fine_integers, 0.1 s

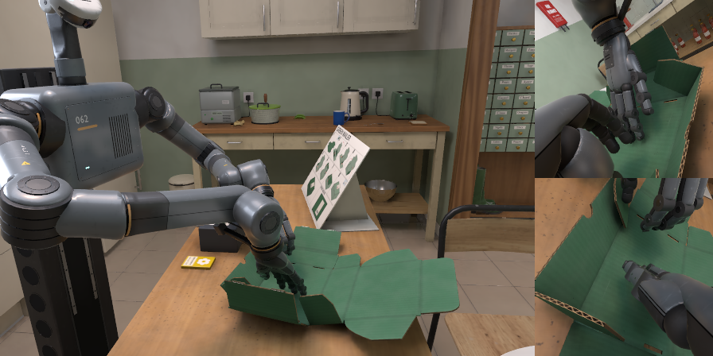R 571 -96 30, -7 -34 -94, 21 91 -35, 28, tips 58 103 74, 33 143 96, 6 153 101, -22 144 97. L 528 70 64, 19 -20 -96, -67 69 -27, 50, tips 17 -11 124, 26 -78 125, 6 -77 125, -15 -78 121. Base. Camera 834 -729 522, -35 89 -30, 93 36 -3
57146,-9590,2982,-3361,-30367,5523,2813,5801,10302,7434,3331,14251,9610,560,15279,10135,-2185,14393,9691,52768,6985,6397,-11331,27898,-3887,5032,1680,-1072,12357,2634,-7762,12473,560,-7746,12450,-1533,-7764,12118,0,0,0

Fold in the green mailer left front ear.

57009,-10101,1975,-3369,-29943,6429,1352,5804,10281,7416,3316,14233,9594,560,14076,11347,-2184,14397,9686,54727,8728,8267,-11454,28162,-3346,4622,1780,-1572,12357,2601,-7793,12503,560,-7718,12474,-1517,-7786,12121,-8,0,-2
